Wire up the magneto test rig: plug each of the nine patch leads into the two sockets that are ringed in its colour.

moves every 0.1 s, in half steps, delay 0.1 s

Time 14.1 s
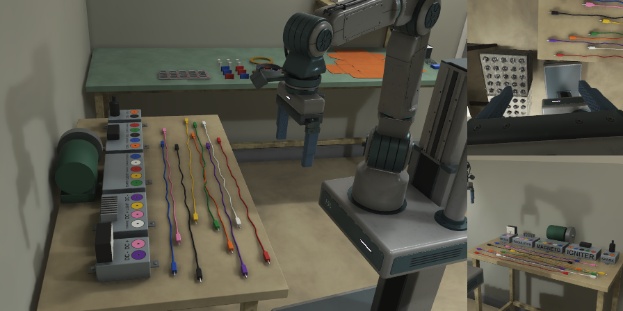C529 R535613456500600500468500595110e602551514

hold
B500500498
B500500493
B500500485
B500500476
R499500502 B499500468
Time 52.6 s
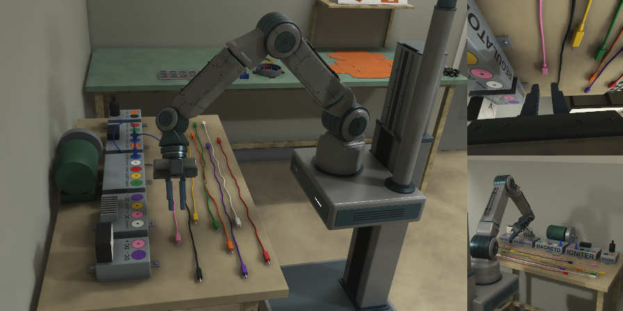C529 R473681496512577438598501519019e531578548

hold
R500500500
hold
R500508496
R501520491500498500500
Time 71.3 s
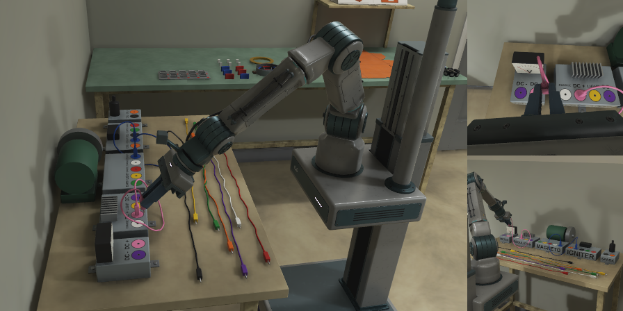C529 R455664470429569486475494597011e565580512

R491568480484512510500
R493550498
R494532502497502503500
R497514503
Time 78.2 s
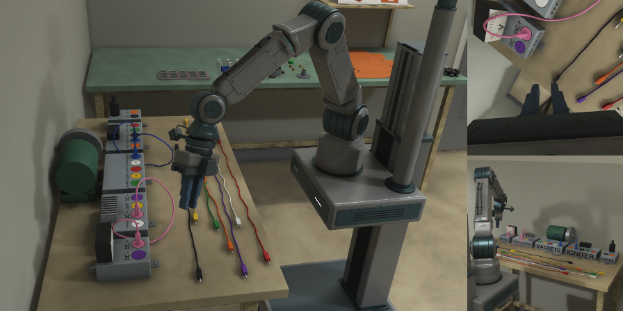C529 R483661470488592462564536567019e555567536

R523538494479520472500
R516542492481522471500
R512544491481520471500
R509546490479520472500
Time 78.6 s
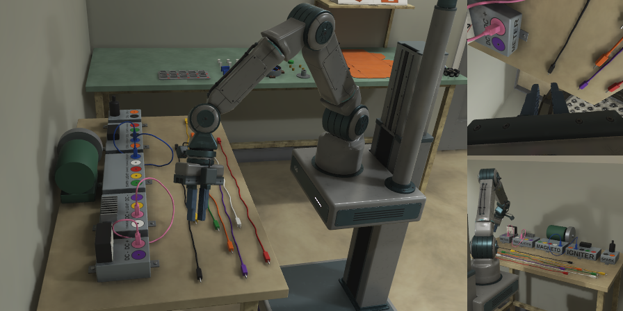C529 R487669468500587451580530552019e548569538

R504546492479520472500
R502544493481522471500
R502544493481520471500
R504542492479520472500
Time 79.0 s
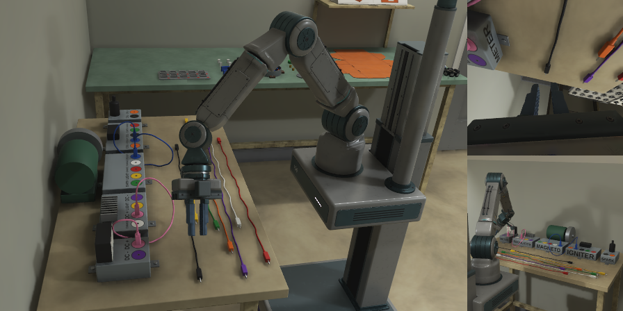C529 R488679466508578438592518535019e538575540

R502538493479520472500
R500528496481520473500
R501518497484518478500
R499510498487512483500
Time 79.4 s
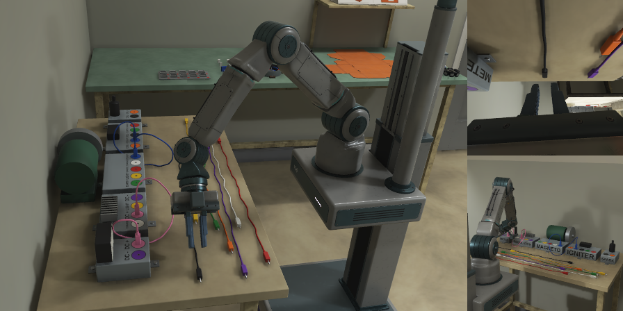C529 R488685465513567427598504520019e529581544

R501506497492506490500
R500502500
hold
hold
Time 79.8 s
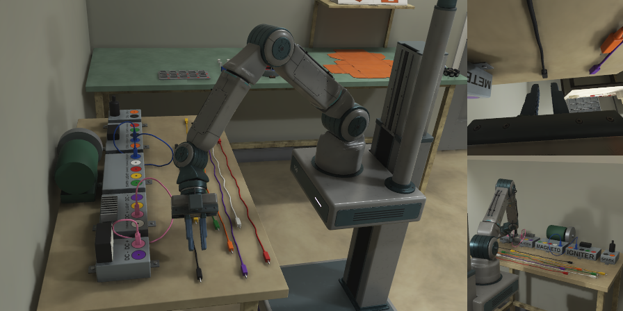C529 R488686465513564424598500517019e528583545

R503516480
R507532461503500501500
R508540459
R506532470
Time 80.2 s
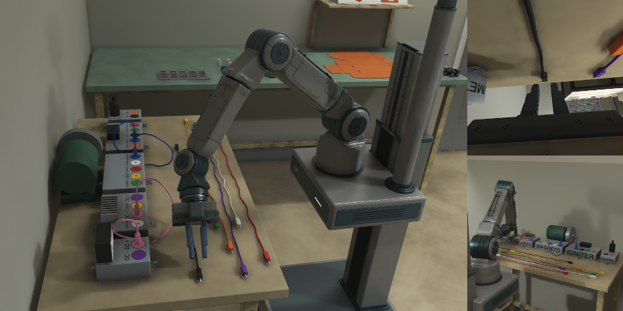C529 R489691459513565425598500518019e526587541

R504524482
R502516489
R500512494
R499508498
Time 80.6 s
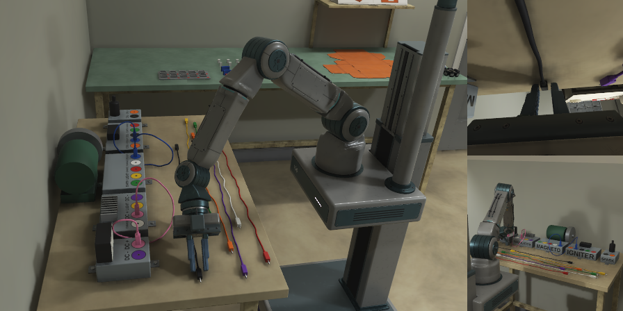C529 R490695456513565425598500518019e524590539

R500506500
R500504500
hold
R500504500500500500481
hold
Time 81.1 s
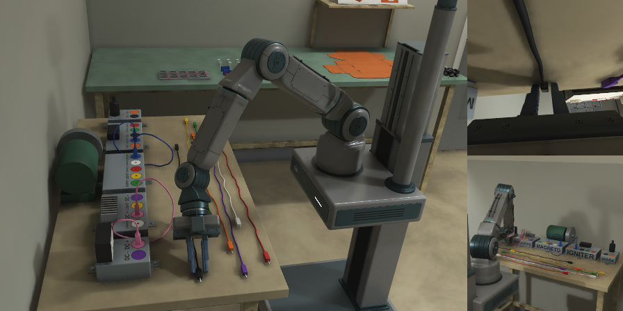C529 R490695456513565425598500517019e524590539

hold
hold
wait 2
R498490507504496505500
R497472514508490510500
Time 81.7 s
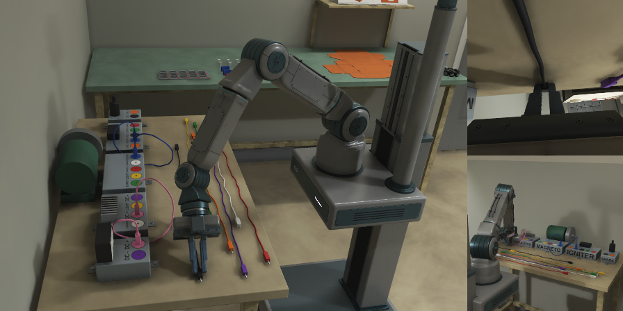C529 R490695457513565425598501518011e524590539

R496442525512486515500
R496418536514482520500
R497402539515482522500
R496396540515482522500
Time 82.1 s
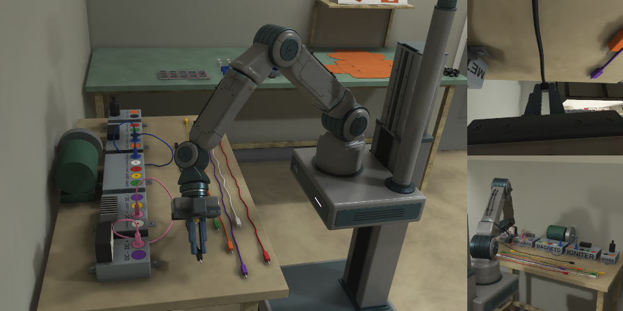C529 R489680463512573433595512530011e535578541

R492398541516480520500
R486402548516480520500
R479420563516482522500
R472442581515482522500
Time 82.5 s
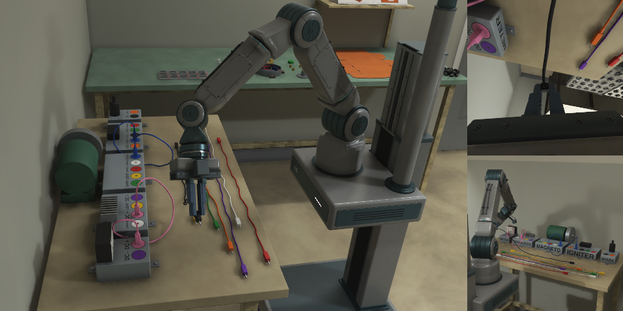C529 R486660473508582443587522544011e546567546

R464468594514480520500
R458486601516480520500
R457498603516482522500e506490521
R457500603516482522500e505490519
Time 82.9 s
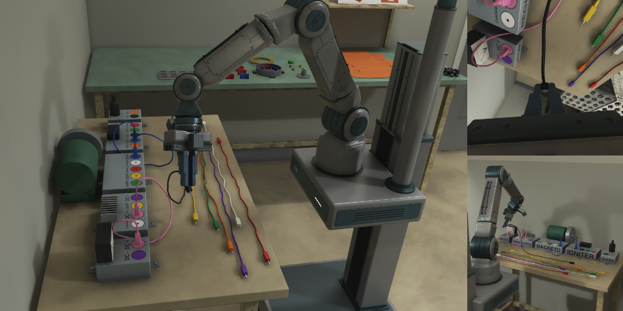C529 R478656493502588453576529558011e549564552

R459500603515482522500e502492523
R457500603514480520500
R458500605516482522500
R457500603516482522500
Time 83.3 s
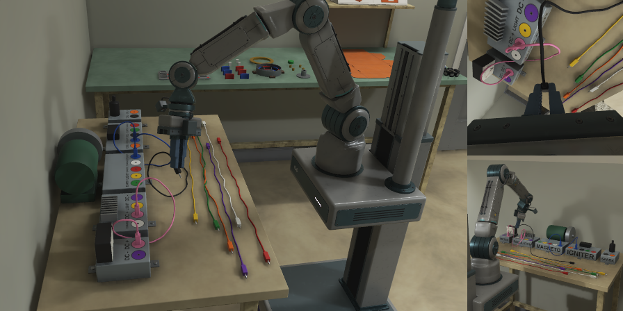C529 R469656515494592462563533571011e549562557

R459500603515482522500
R457500603515482522500
R457500603516482522500
R459500603516482522500
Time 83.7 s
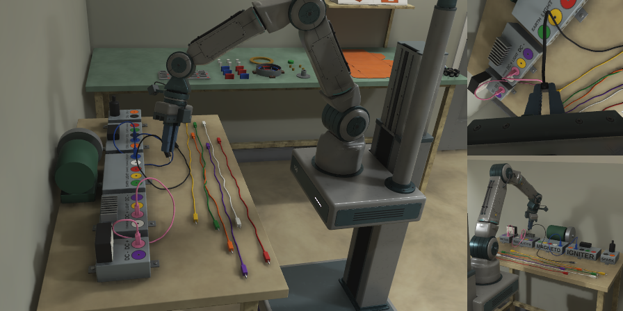C529 R460656536484594471547534582011e548561562

R459500603516482520500
R459500603514482520500
R457500603515480522500
R457500603515480522500
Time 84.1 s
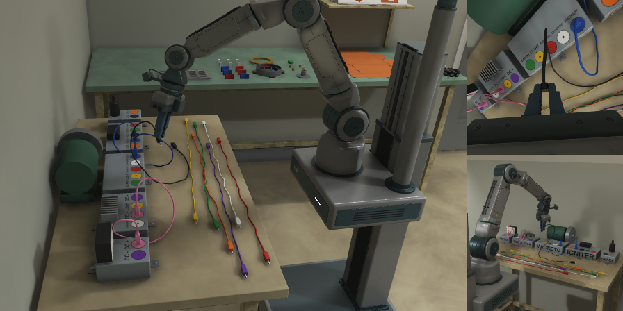C529 R452656557473594478530530590011e546562569

R457500603516482522500
R459500603516482522500
R459498603515482522500
R457498603515482522500
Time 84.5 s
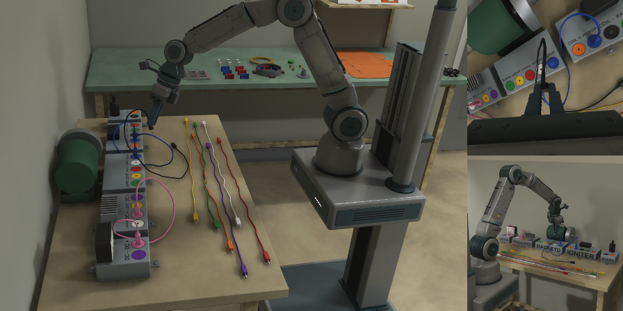C529 R443656578461591483513524596011e543563576

R457500603515482522500
R456502601515482522500
R459506603515482522500
R457518597515482522500
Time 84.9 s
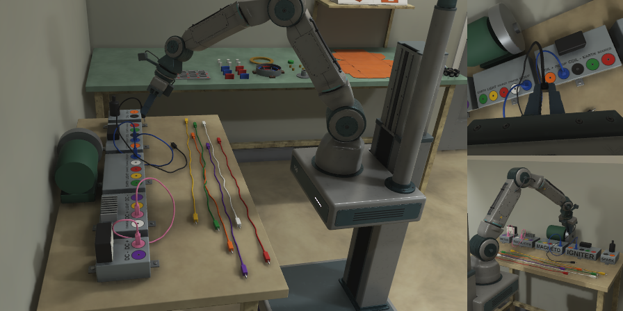C529 R434656600450585486498514599011e539567587

R461544578515482522500
R466566557515482522500
R476574532513484519500
R485566512509488514500
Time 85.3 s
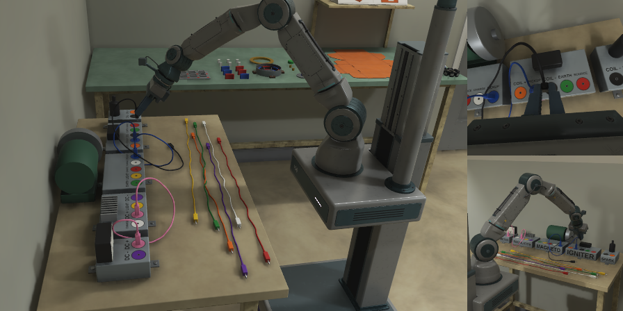C529 R427668613439578488484503599011e534574602

R491548499505494509500
R497530497
R499514498
hold
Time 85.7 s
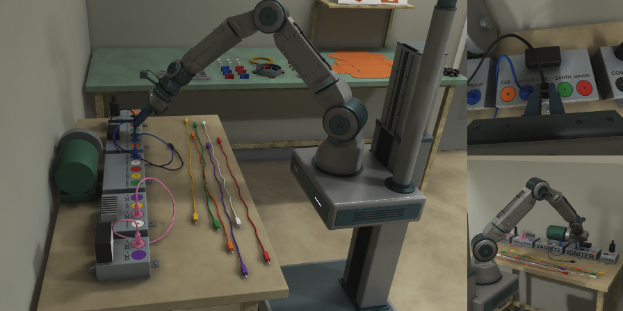C529 R425675613437576488481500598011e533578608

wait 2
R500502500
R498506501500498500500
R498510501
R498512501
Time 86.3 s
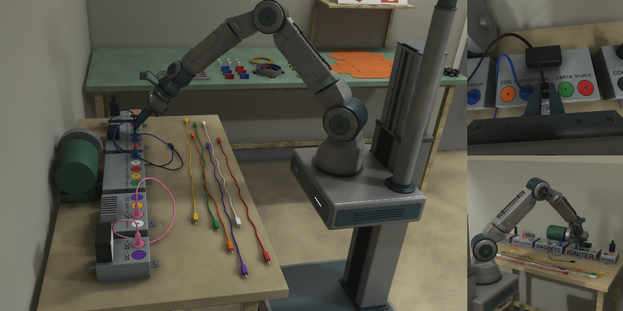C529 R425676613437576487480500598011e532579608

R500512500
R500512500
R500512500
R500514500
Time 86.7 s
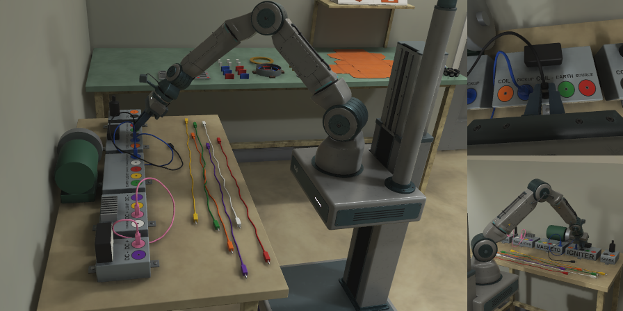C529 R425678613437576487480500598011e531580610

R500516500
R500516500
R500518500
R500520500
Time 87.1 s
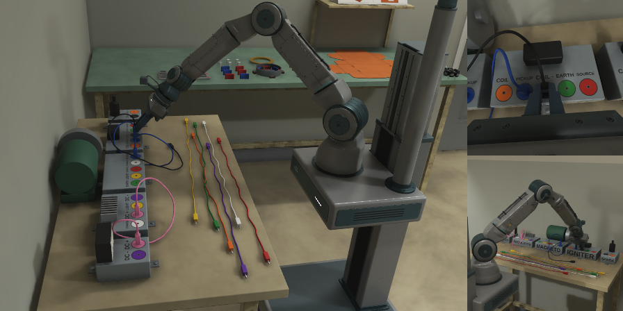C529 R425680613436576487480500598011e531581611

R500522500
R500522500
R500528500
R500532500
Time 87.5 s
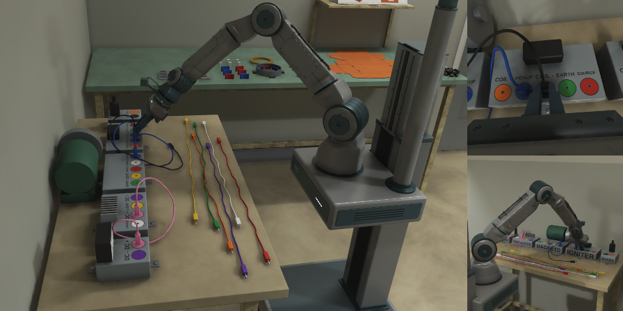C529 R425681613435575487480499598011e531582613

R500538500
R496504501499500498500
R498504501500500496500
hold
